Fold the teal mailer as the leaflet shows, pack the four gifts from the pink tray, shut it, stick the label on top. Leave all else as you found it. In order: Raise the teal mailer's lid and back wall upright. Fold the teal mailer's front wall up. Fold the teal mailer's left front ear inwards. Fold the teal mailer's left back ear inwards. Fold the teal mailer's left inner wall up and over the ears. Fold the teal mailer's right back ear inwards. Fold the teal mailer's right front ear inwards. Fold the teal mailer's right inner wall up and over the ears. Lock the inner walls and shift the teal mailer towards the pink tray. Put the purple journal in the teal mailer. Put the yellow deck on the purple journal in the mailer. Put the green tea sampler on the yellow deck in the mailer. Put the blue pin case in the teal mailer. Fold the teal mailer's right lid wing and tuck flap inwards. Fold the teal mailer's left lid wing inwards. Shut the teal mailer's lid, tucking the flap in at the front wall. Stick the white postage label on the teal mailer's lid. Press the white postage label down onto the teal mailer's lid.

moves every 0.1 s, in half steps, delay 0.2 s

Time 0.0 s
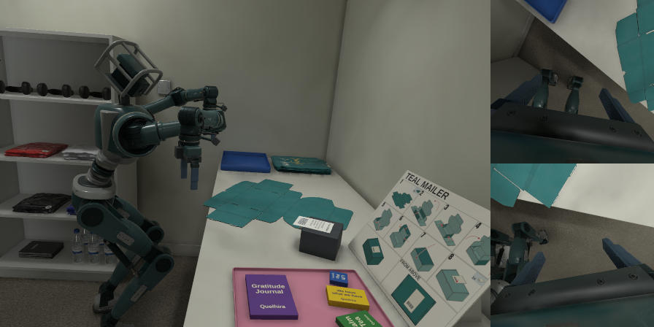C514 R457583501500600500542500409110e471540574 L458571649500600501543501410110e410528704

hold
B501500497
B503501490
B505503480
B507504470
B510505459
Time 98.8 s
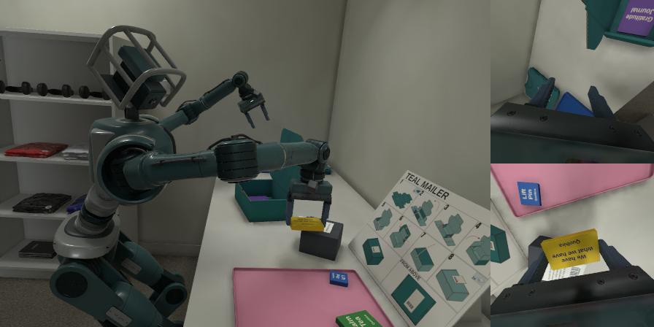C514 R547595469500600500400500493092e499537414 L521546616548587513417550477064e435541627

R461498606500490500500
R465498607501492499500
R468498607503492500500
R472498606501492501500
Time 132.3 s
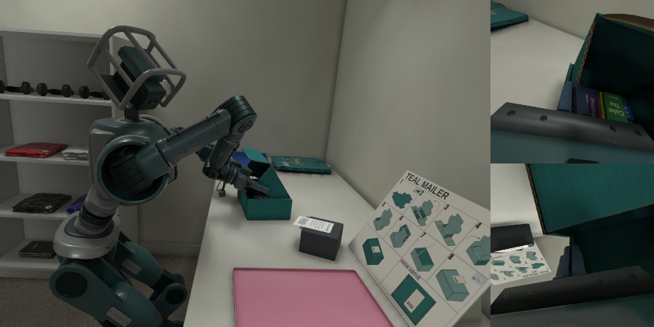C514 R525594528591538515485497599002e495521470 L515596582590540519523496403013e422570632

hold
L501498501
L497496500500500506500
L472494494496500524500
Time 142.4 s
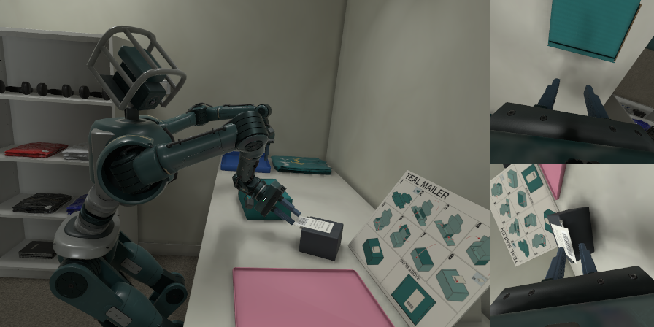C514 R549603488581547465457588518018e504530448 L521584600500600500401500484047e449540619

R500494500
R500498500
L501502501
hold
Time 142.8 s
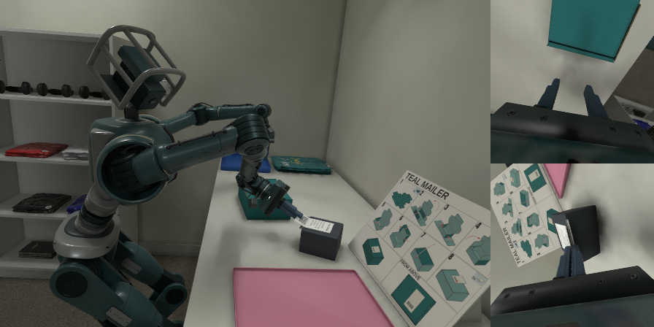C514 R550600487582546465458589518001e504530447 L521584600500600500401500484047e449540619

hold
R496510501
R496506501 L501500493
R499492501503500509500 L509500455
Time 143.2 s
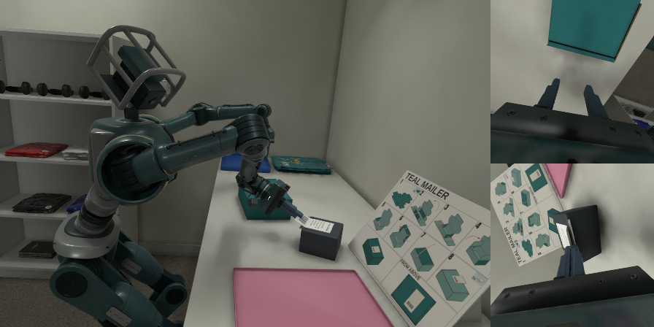C514 R551600487582545465459589518001e504530447 L521585600500600500401500484047e449540619

R500476500504500513500 L518502412
R504454499506500511500 L522502391
R504444499504500510500 L521502390e547490454
R503440497504500510500 L519502391e546488449
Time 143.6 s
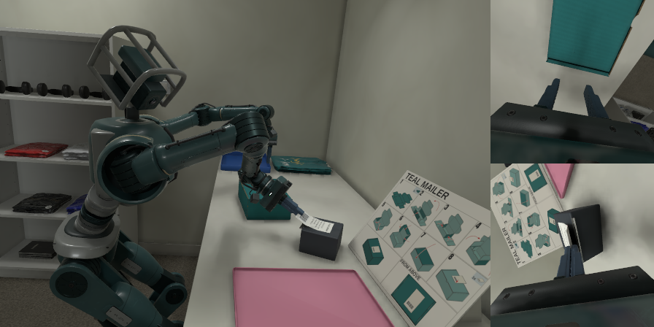C514 R551595487579551466453586520000e502527443 L524585585500600500401500484047e455540614

R499444501504496510500 L519502397e544492448
R490458507501484504500 L512500435e529498466
R480474514500470500500 Le509498489
R473486518500464497500
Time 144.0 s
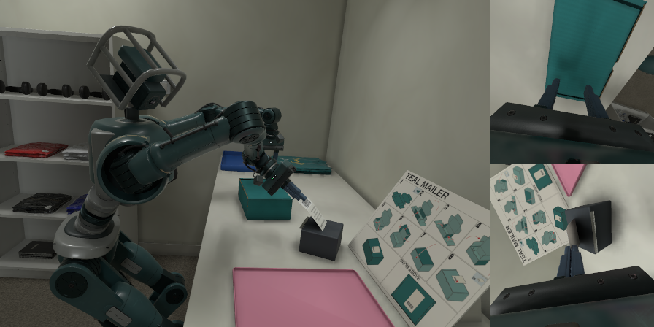C514 R550584487578556472447583519000e499520436 L528585565500600501401500484047e464538604

R469494520500462497500 L501500501
R467500527500462497500 L500500500500502500500
R464502535500462497500
R463502545500462497500
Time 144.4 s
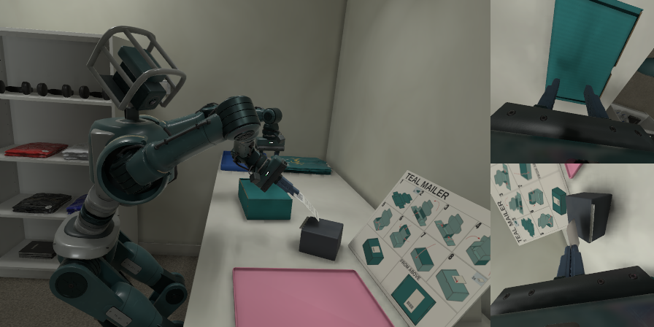C514 R544582492584554494446584504000e496518428 L528585565500600500401500484047e464538604

R464502552500466497500e499494504
R463502559500480494500e507492541
R461502566501494490500e514494574
R458504578501498487500e515500598
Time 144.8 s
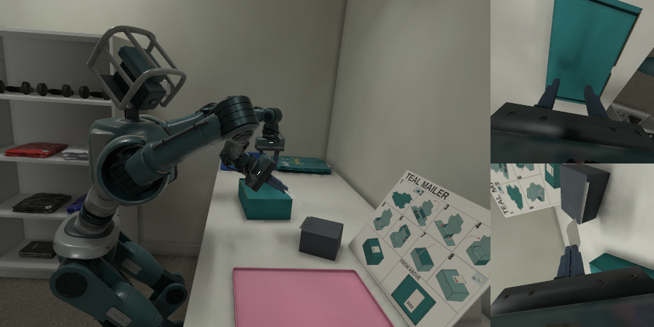C514 R536582503585552514449586492000e496517430 L528585565500600501401500484047e464538604

R460504585503500486500e511506610
R457506593503500486500e505510619
R457508596501500487500e495516620
R457506599501500487500e487520617
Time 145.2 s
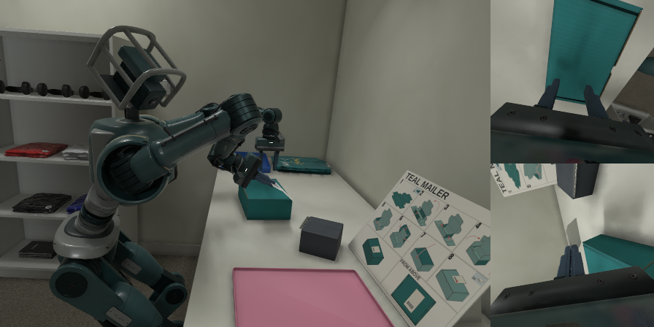C514 R526583521589543515458590493000e498518453 L528585565500600501401500484047e464538604

R456506603503500489500e477526616
R457508602503500489500
R460506593501498487500
R473504558
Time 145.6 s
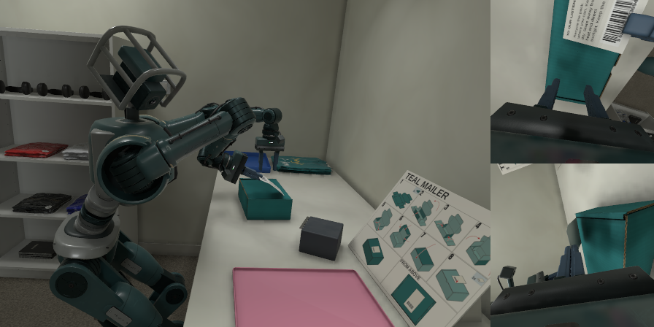C514 R517585542593535515466594494000e493524478 L528585565500600501401500484047e464538604

hold
L501500499
R501500499
R501502501501500499500 L501502499
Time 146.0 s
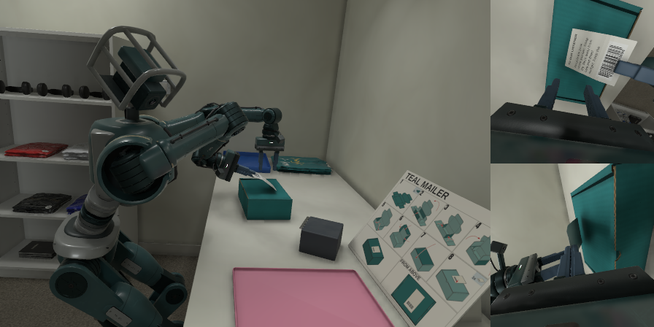C514 R514585549594532516469595494000e490526485 L528585565500600500401500484047e464538604

R510522504 L503514486
R514542506 L506526472
R508544503500500494500 L506532466
R499536501501500490500 L506530466
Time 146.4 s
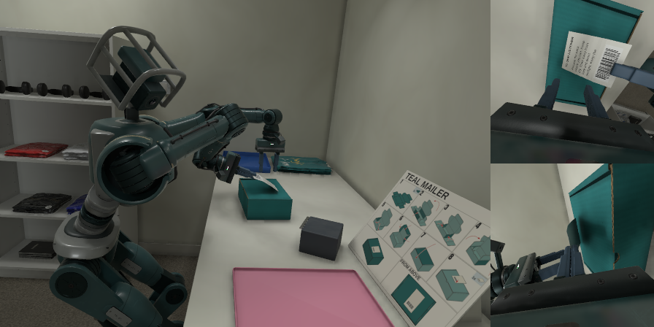C514 R515590550594531516469595495000e491529487 L528588562500600500401500484047e465539603

R494532500503500489500 L506530466
R493528499503500489500 L506534466
R496516499 L504542479
L501546493
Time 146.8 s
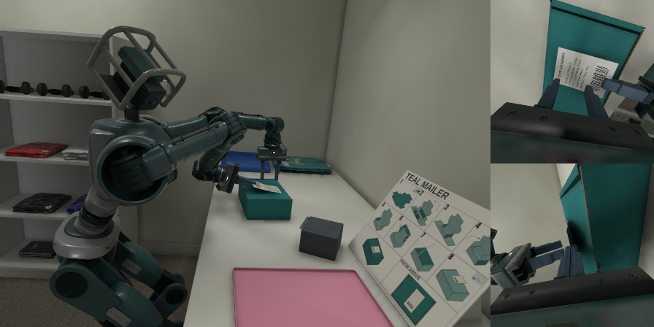C514 R515597550596523516477597497000e489535492 L530595555500600501401500484047e469542599

L500544500e503516503
R500500500500500500512 L500532500e500508503
L501526501
R499494501 L501522501
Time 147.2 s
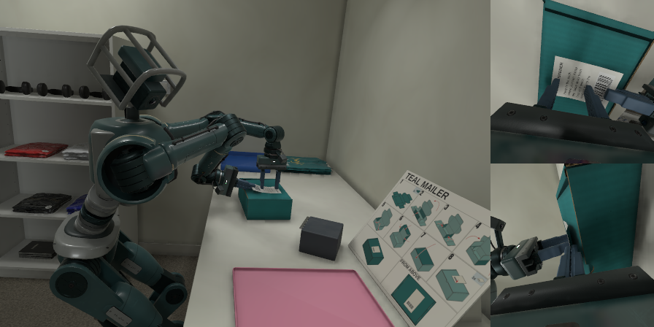C514 R515598550596523516477597497003e489536493 L530602554500600500401500484048e470545598

R499498501
R496496496499500501500
R483488477497500511500
R473482456497500523500
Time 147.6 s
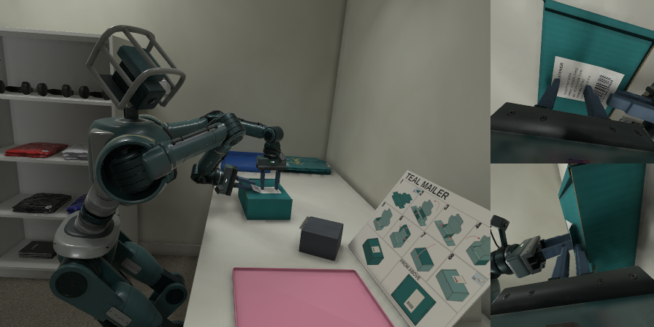C514 R514597550596523516478597497012e489535493 L530602554502600501401502484046e470545599

R486478432496500530500
R508478417496502532528 L499518501
R519484405496502532500 L494500500
R520488401496500532500 L487484499
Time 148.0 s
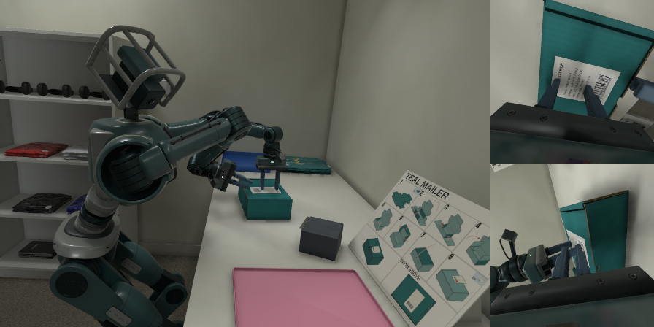C514 R511592537590541515460591494016e495527477 L530602554502600501401502484047e470545599

R516490403496500530500 L477488497
R515488401496500530500 L472504497
R516490403494500531500e494484360 L482522498
R518490401494500531500e480490360 L493522499
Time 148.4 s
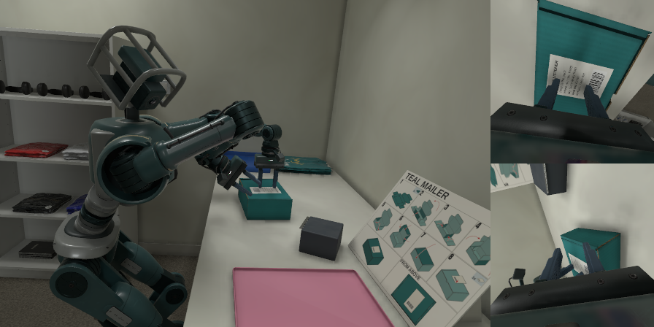C514 R515590516578561513440580491040e500522448 L526601553500600501401500484047e468544601

R516490400494502531500 L493500499
R518492401494502531500 L487484499
R516490403496500530500 L480488497
R513490403496500530500 L475504494
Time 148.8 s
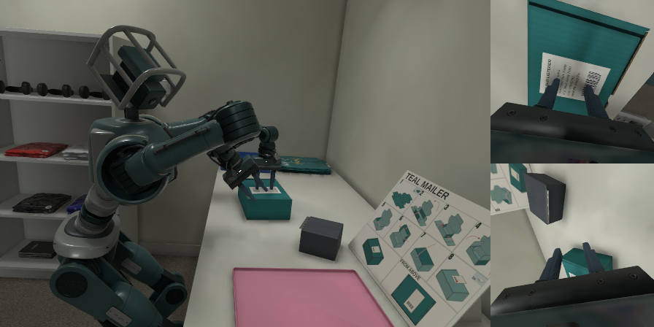C514 R519588494563577510424563488040e494522418 L524601553500600501401500484047e467544602

R515490401494500531500e445530399 L482522498e494502508
R515492410496500530500e450528423 L494520500
R509494443498500518500 L497488508
R503500480 L497458520
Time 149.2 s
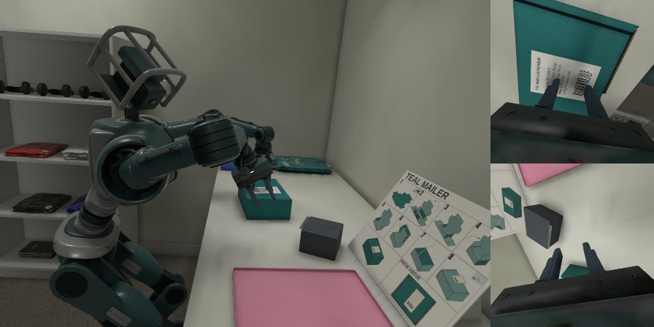C514 R521585474544589508412545486040e483529396 L521602552501600500401501484047e466544604

R501500499497500500500 L493432544
L488430565
L487446583e454480542
L485464593e449486545
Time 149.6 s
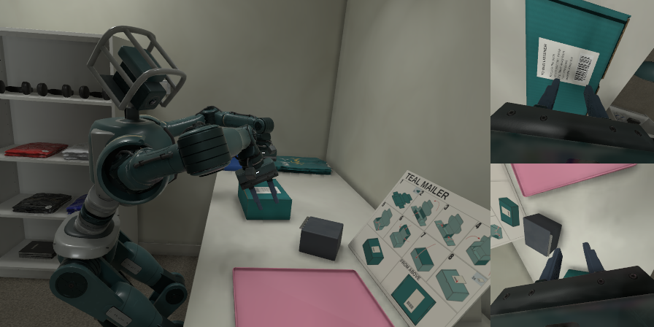C514 R522585471542590508411543486040e482530394 L519590561500600500401500484047e461540608

L484478600
L484486603
L484490606
L484490603
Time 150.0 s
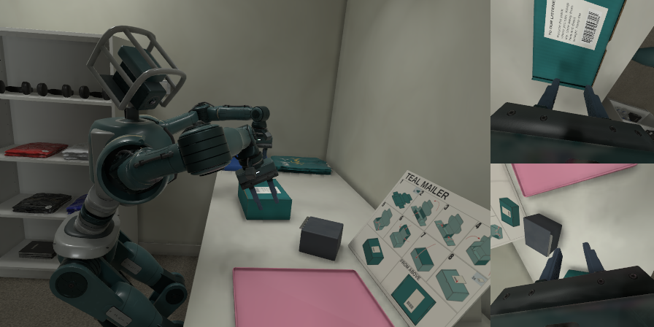C514 R522585472542590508411543486040e482530394 L516585582500600500401500484047e450539618

L484488606e453504529
L484490600e459500524
L490494561
L496498521
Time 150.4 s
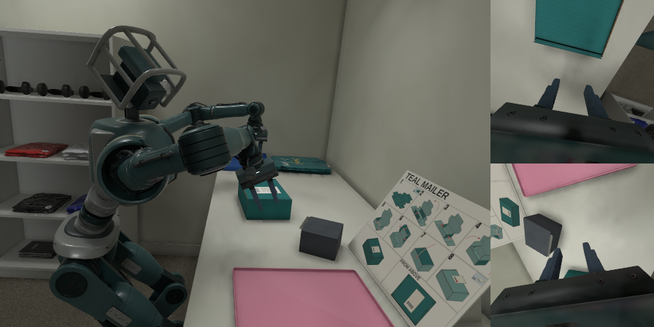C514 R522585472542590508411543486040e482529394 L512582604500600500401500484047e441541624

L501500501
hold
L501500499497500500539
L503492494483500497500
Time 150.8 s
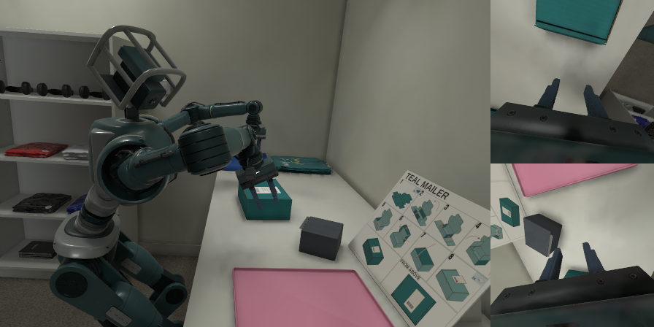C514 R522585472542590507411543486040e482529395 L511582607500600500401500484047e440541625

L506482492470500496500
L507478490463500494500
L509478492463500494500
L509480492463500494500
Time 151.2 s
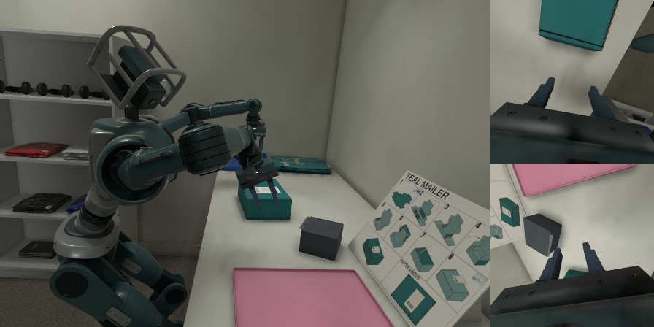C514 R522585472542590507411543486040e482529395 L512579606503598482401500484075e439542626

L507480490465500493500
L504488493477500497500
hold
L501498499500500500500
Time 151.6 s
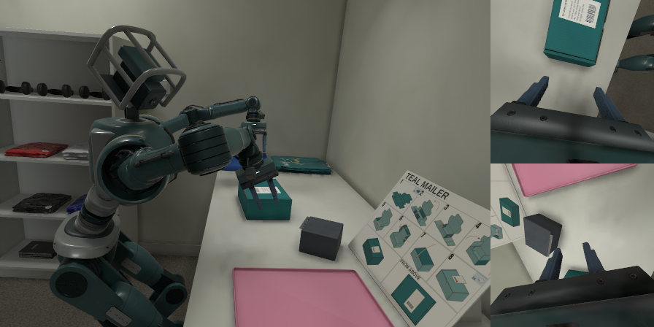C514 R522585472542590507411543486040e482529395 L514575604506591460401500484086e438545627

hold
hold
hold
hold
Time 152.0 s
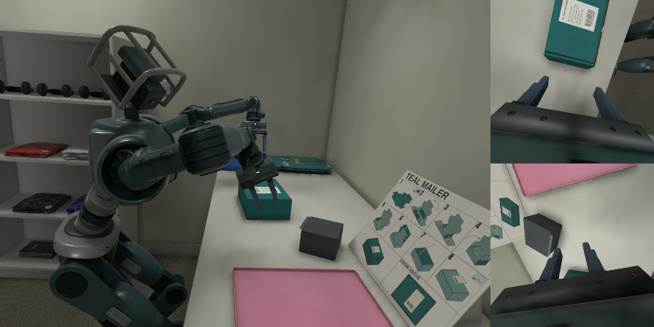C514 R522585472542590507411543486040e482529395 L514575604506591460401500484086e438545627

hold
hold
hold
hold
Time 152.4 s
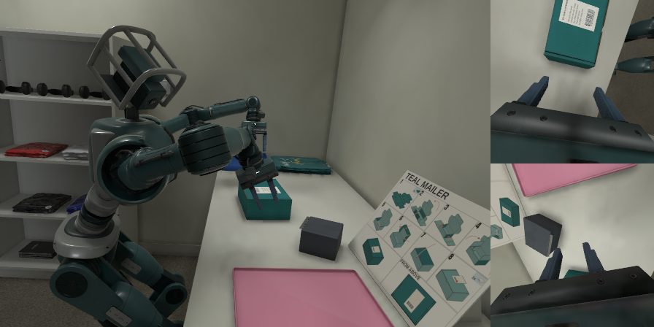C514 R522585472542590507411543486040e482529395 L514575604506591460401500484086e438545627

hold
hold
hold
hold
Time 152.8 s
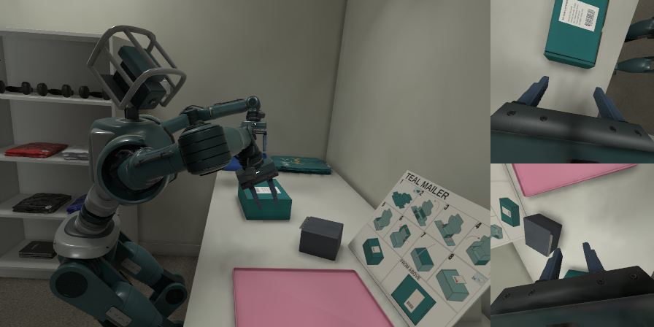C514 R522585472542590507411543486040e482529395 L514575604506591460401500484086e438545627

done
